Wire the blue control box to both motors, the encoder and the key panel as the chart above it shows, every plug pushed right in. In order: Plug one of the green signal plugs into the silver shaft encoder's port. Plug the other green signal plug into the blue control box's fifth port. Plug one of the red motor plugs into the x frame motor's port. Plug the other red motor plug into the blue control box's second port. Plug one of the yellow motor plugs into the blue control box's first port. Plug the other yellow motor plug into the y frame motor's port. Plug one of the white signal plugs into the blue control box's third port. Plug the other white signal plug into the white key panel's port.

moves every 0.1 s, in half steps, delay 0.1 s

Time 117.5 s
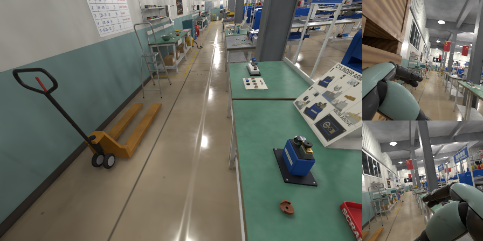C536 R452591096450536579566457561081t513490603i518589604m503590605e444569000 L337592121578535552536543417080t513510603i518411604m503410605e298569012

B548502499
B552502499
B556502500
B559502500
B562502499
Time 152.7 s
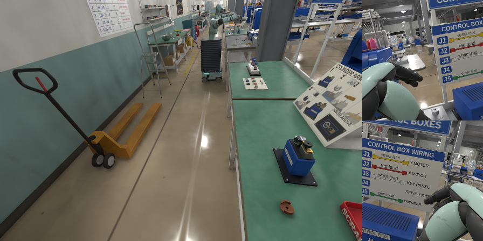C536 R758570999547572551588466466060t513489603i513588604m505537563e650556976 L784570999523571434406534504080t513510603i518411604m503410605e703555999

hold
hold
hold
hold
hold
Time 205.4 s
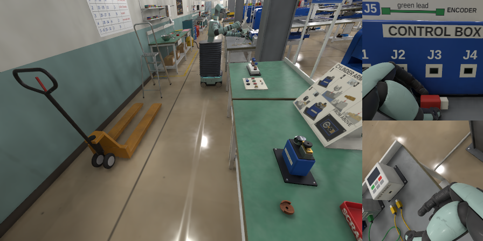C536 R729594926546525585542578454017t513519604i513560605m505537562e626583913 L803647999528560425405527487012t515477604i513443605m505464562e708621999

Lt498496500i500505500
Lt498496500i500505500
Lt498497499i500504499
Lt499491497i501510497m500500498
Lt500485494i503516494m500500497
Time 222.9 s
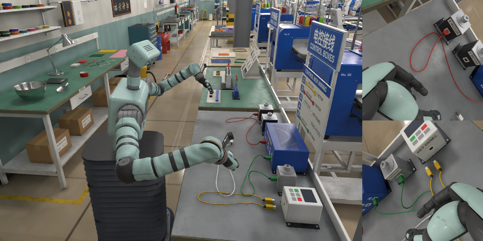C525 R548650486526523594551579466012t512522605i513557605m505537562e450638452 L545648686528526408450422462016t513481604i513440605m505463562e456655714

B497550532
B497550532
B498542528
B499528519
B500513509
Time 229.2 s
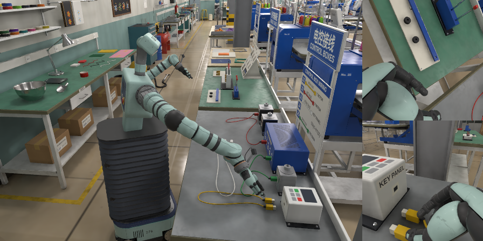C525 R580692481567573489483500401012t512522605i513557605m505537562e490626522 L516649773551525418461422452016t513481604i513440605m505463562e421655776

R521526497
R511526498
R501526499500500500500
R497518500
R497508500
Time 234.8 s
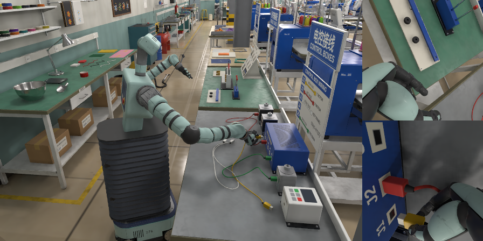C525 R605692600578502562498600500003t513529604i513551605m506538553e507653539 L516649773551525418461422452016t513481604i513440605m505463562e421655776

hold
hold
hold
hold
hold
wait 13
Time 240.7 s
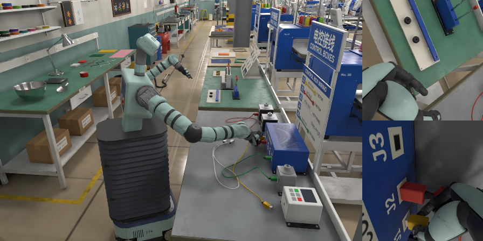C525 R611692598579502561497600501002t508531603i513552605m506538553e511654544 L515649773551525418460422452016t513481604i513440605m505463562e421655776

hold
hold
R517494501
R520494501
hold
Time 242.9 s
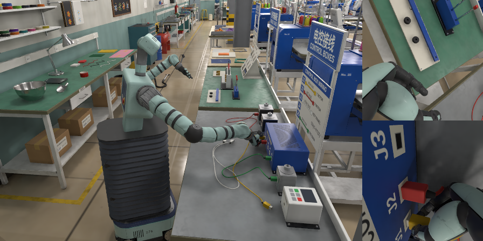C525 R611692599580502561497600500002t509531603i513552605m506538553e510654544 L516649773551525418461422452016t513481604i513440605m505463562e421655776

Rt508532483i507466480
Rt507526487i505471485m500500501
Rt505511496i502486495m500499505
Rt504496501i499501500m500499506
Rt504493501i499504500m500498506
Rt504493501i499504500m500500502
R500498500t503494501m500500502
Rt501498500m500500502
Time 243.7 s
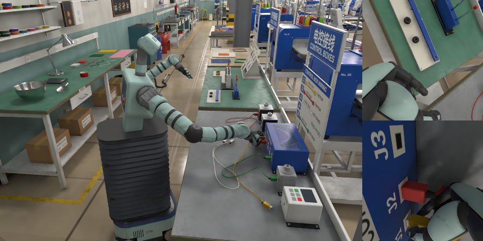C525 R611692598580502561497600500008t512525604i513555605m506536559e510654544 L516649773551525418461422452016t513481604i513440605m505463562e421655776

Ri500501500
R494498500t499501500m500500502
R489496502
R481496503m500500502
R473496505i500499500
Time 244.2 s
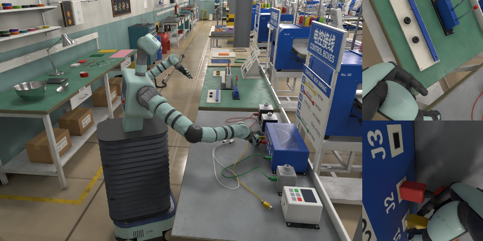C525 R610692599580502560497600500011t513523604i513557605m506536561e510654543 L516649773551525418461422452016t513481604i513440605m505463562e421655776

R474496504
R481498503
R489498502
hold
hold
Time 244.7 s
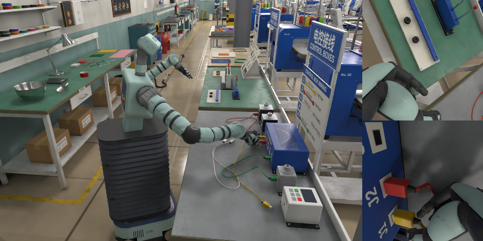C525 R605692600580502560497600500011t513523605i513556605m506536563e507653540 L516649773551525418461422452016t513481604i513440605m505463562e421655776

Rt500502500i500498500
Rt500505500i500495500
Rt500505500
Rt500505500i500495500
Rt500505500i501495500
Rt500505500i501495500
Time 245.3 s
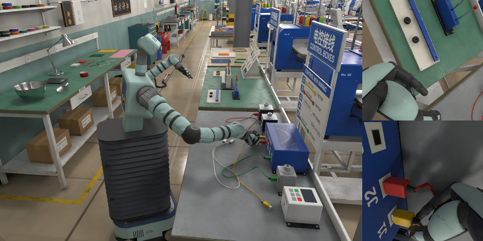C525 R605692600580502561497600500004t513528605i513551605m506536563e507653540 L516649773551525418461422452016t513481604i513440605m505463562e421655776

Rt500505500i501497500
Rt501508497i502491497m500500499
Rt502519492i503480491m500500497
Rt503527486i505471485
Rt504528486i505470484m500500497
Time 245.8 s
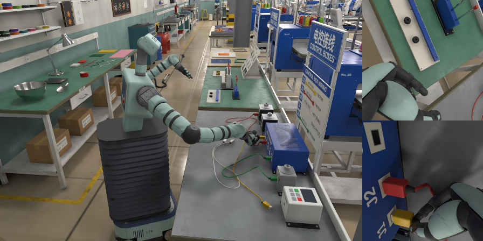C525 R605692600580502561497600500000t513532604i514549606m506536562e507653540 L516649773551525418461422452016t513481604i513440605m505463562e421655776

Rt504530484i504468481m500500497
Rt504530482i506467479
Rm500500497
hold
Rm500500497
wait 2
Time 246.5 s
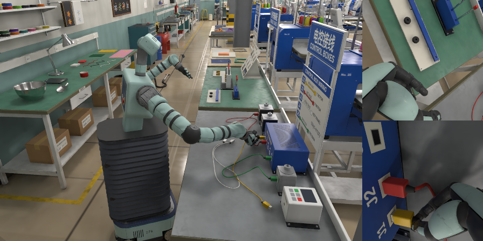C525 R605693600580503561497600500000t512535603i514548606m506536555e507653540 L516649773551525418461422452016t513481604i513440605m505463562e421655776

R500496497m500501498
hold
Rt506531481i508465477
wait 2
R503494497
R507494496
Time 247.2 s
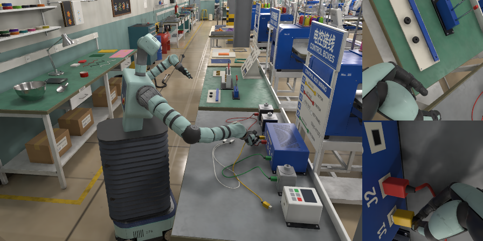C525 R605693600579503561497600500000t512535603i513548606m506537553e507653540 L516649773551525418461422452016t513481604i513440605m505463562e421655776

R512494495
R514492495
R517492495
R519494494
R517494495
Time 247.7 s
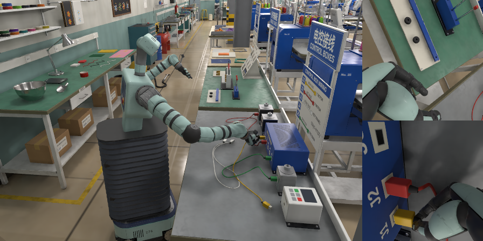C525 R606692600579503561496600500000t511536603i513548606m506537553e508653541 L515649773551525418460422452016t513481604i513440605m505463562e421655776

hold
hold
hold
R502496496
R492496497
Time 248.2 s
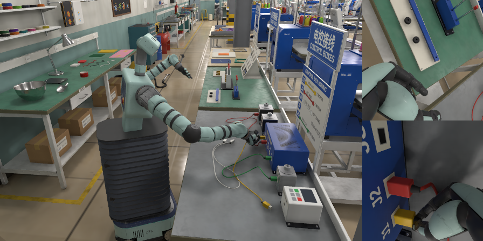C525 R607692600579503561496600500000t511536603i513548606m506537553e509654542 L515649773551525418460422452016t513481604i513440605m505463562e421655776

hold
R495496497
hold
hold
Rt506530482
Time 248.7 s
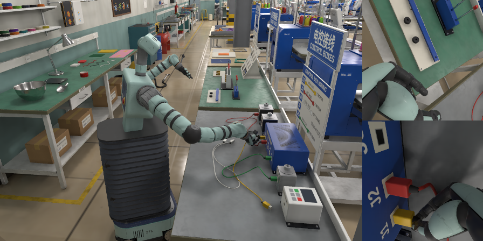C525 R606692600579502561497600500000t512536603i513548606m506537553e508653540 L516649773551525418461422452016t513481604i513440605m505463562e421655776

Rt504521489i505474485m500500502
Rt502502498i502492496m500499506
Rt501488501i499507499m500499505
Rt500486502i499509500m499500507
Rt500486501i499510500
Rt500492501i500506501m500500503
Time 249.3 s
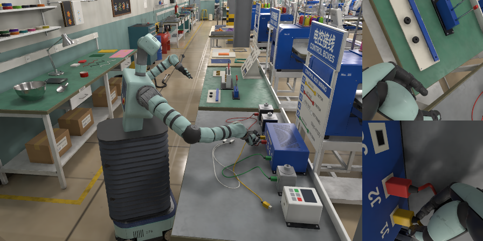C525 R606692600580502561497600500008t513525604i513554605m505536560e508653540 L516649773551525418461422452016t513481604i513440605m505463562e421655776

Rt500498500i500501500
R496498498t500499500i500502500
R485498495t500499500
R469496490
R463494482
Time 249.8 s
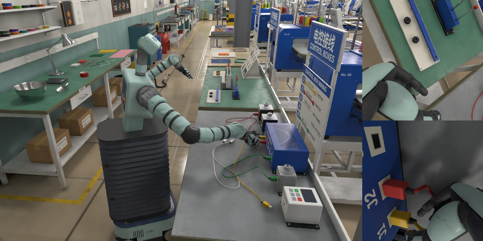C525 R604692599580502560497600500015t513520604i513559605m506536562e507653539 L516649773551525418461422452016t513481604i513440605m505463562e421655776

R461492473
R463482476
R466470482
R464456492
R462448502
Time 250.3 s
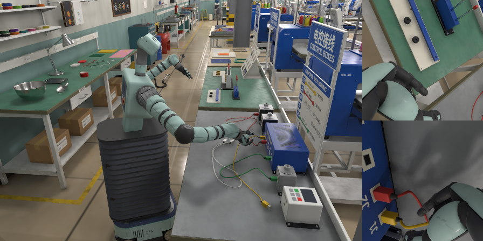C525 R595689594580502560497600500016t513519605i513559605m506536562e499648531 L516649773551525418461422452016t513481604i513440605m505463562e421655776

R468456507
R480470504
R489484502
hold
hold
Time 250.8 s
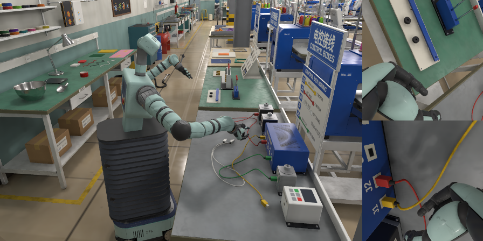C525 R589680594580502560497600500016t513519605i513559605m506536562e496641527 L516649773551525418461422452016t513481604i513440605m505463562e421655776

hold
B496498505
B486493519
B476487535
B471485541
B475487534
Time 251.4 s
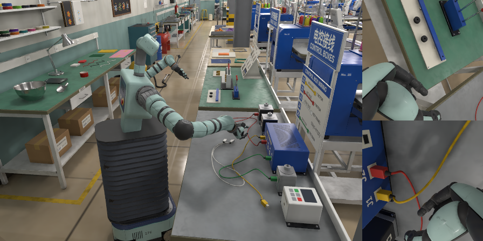C525 R587680600576503565497600500016t513519605i513559605m506536562e497641527 L505650775556525421464422450016t513481604i513440605m505463562e409655771

B486493518
B492494514
B488488525
B483481537
B482481538
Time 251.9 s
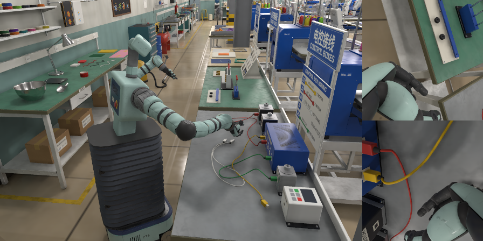C525 R584681609569503572497600499016t513519605i513559605m506536562e502642527 L485650774563525427469421447016t513481604i513440605m505463562e390655761

B487487526
B494492514
B496488518
B493479532
B491473540
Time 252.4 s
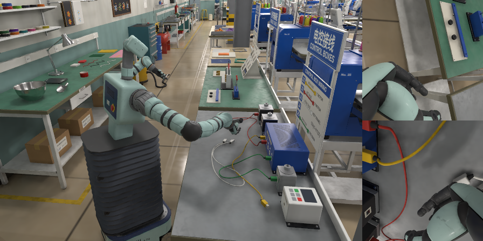C525 R582680615562502579497600499016t513519605i513559605m506536562e510642527 L467649770570525433474422443016t513481604i513440605m505463562e375655749

B492477534
B496487519
hold
hold
hold
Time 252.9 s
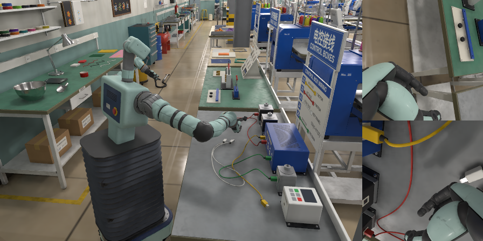C525 R584680620554501584497600500016t513519605i513559605m506536562e520641527 L455648763576525441480422440016t513481604i513440605m505463562e365655735

hold
hold
hold
hold
hold
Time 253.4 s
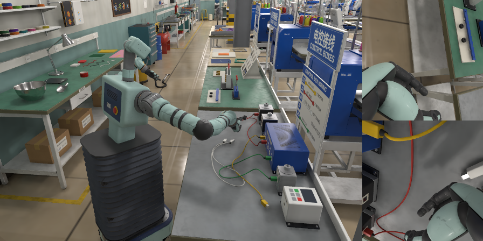C525 R584680622554502584497600500016t513519605i513559605m506536562e520641527 L454648765576525440479422441016t513481604i513440605m505463562e365655736

hold
R497496487497502503500
R495496467491506505500
R494494442484512509500
R492494419476516516500
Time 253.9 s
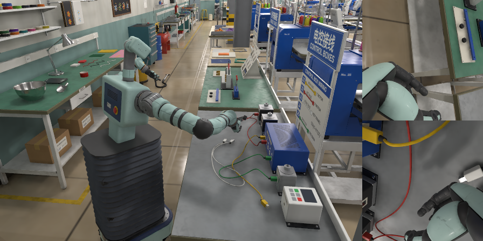C525 R584680619556506583495600496016t513519605i513559605m506536562e519639526 L455649765576525440479422441016t513481604i513440605m505463562e365655736

R492494400471520518500
R491494388466524519500
R490492383463524522500
R492492382463524525500
R493494381465526523500
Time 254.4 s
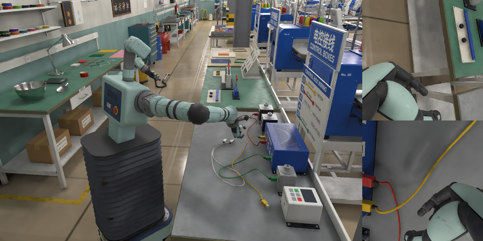C525 R583680591567537565476593472016t513519605i513560605m506536562e514616520 L455649765576525440479422441016t513481604i513440605m505463562e365655736

R492494379463526522500
R490494380462524523500
R492494382463524525500
R493496381465526523500
R493496381463526522500
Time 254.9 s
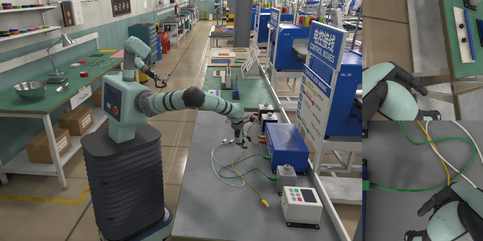C525 R581680559566568532449572452016t513519605i513560605m506536562e510600522 L455649765576525440479422441016t513481604i513440605m505463562e365655736

R493496381463526522500
R493498381462526523500
R493498381462526523500
R493500381463526522500
R492504382462526520500
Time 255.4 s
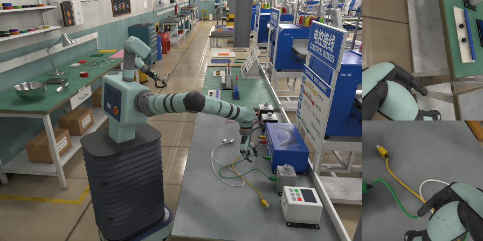C525 R580681525553584491425541448016t513519605i513560605m506536562e511606520 L455649765576525440479422441016t513481604i513440605m505463562e365655736

R492512382460526522500
R493520386463524522500
R494528396466522519500
R494530417471518515500e539562535
R497528442478512511500e534548539
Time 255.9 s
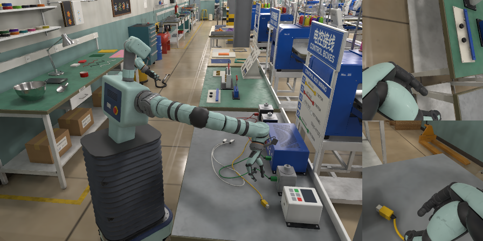C525 R578684496532585458411512457016t513519605i513560605m506536562e517625522 L455649765576525440480422441016t513481604i513440605m505463562e365655736

R498518467487506506500e524532530
R497510487e513516515
R497504497497500500500
R497500500497500500500
hold
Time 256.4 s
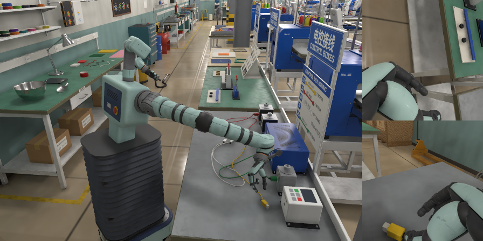C525 R578690484522580445407500464016t513519605i513560605m506536562e522632528 L455649765576525440480422441016t513481604i513440605m505463562e365655736

hold
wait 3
R496498501
hold
hold
hold
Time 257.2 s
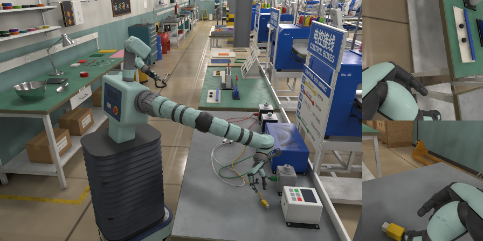C525 R578691484522580444407500464016t513519605i513560605m506536562e522632528 L455649765576525440480422441016t513481604i513440605m505463562e365655736

R499500493
R502502487
R507508478
R509516471
R509522474501500499500
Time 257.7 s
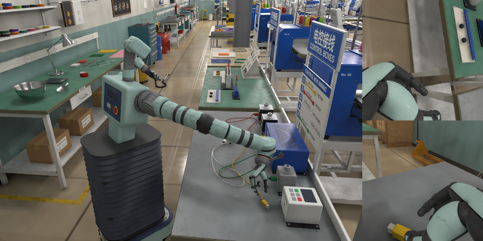C525 R579692481522580444407500464016t513519605i513560605m506536562e524635530 L455649765576525440480422441016t513481604i513440605m505463562e365655736

R505522482e535558579
R501510492e527542567
R496500498497500500500e511516530
hold
hold
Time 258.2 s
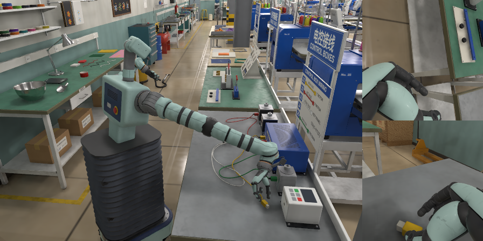C525 R580696477522580444407500464016t513519605i513560605m506536562e529645543 L455649765576525440480422441016t513481604i513440605m505463562e365655736

hold
B499499501
R496498501e503506513
R493498501e510508520 B498498502
R492496499500502500500e506506519 B497498504
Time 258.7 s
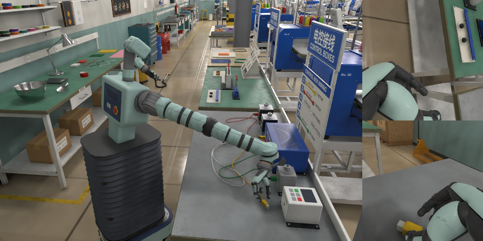C525 R580696477522580444407500464016t513519605i513560605m506536562e530646545 L454648765576525441480422441016t513481604i513440605m505463562e364655735

R492498499 B496497505
R492496499500502500500 B496497504
R493496498 B497497504
B497498503
R496496501500502500500 B498499502
